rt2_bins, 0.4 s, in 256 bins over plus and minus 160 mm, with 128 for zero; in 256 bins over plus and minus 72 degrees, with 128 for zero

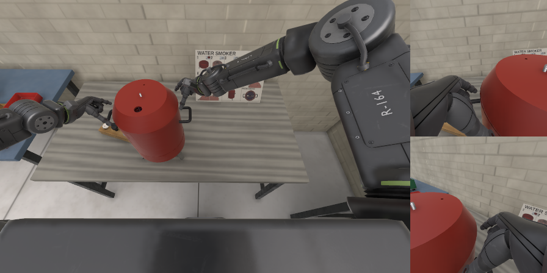R 569 103 354, -15 57 -81, 96 27 1, 59, tips 12 -9 104, 13 88 104, 5 36 62, -8 34 55, -18 32 50. L 497 348 352, 16 -56 -81, -96 -29 1, 60, tips 13 10 103, 13 -88 104, 5 -37 63, -8 -33 56, -18 -33 50. Base. Head 0 59. Camera 121 2 815, 51 0 -86, 0 -100 0

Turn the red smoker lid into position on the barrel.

0 102 125 128 128 127 102 70 128 128 128 128 128 128 128 128 128 128 128 128 128 128 128 154 130 128 128 128 102 65 128 128 128 128 128 128 128 128 128 128 128 128 128 128 128 128 128 128 128 128
